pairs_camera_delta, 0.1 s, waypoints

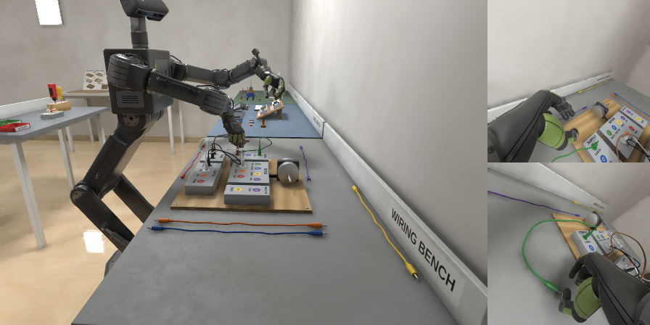R -28 -67 1364, 0 95 32, 53 27 -80, 11, tips 17 28 106, 18 65 108, 6 43 74, -10 40 66, -22 39 60. L 118 -281 1260, -22 89 -39, -93 -7 36, 23, tips 15 -28 124, 24 -65 125, 6 -66 125, -10 -40 66, -22 -39 59. Base. Camera 407, 0 -94 -33

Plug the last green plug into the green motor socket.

R: position x=+4 y=+9 z=+15 rotation rx=+0.2 ry=-0.1 rz=-0.5 grip=-1 thumb thumb_x=+0 thumb_y=+0 thumb_z=+0 index index_x=+0 index_y=+0 index_z=+0 middle middle_x=+0 middle_y=+0 middle_z=+0 ring ring_x=+0 ring_y=+0 ring_z=+0 little little_x=+0 little_y=+0 little_z=-1 | L: position x=+0 y=-1 z=+0 grip=+1 thumb thumb_x=+0 thumb_y=+0 thumb_z=+0 index index_x=+0 index_y=+0 index_z=+0 middle middle_x=+0 middle_y=-2 middle_z=+0 ring ring_x=+0 ring_y=+0 ring_z=+1 little little_x=+0 little_y=+0 little_z=+0 | base forward=+0 left=+0 turn_left=+0.0
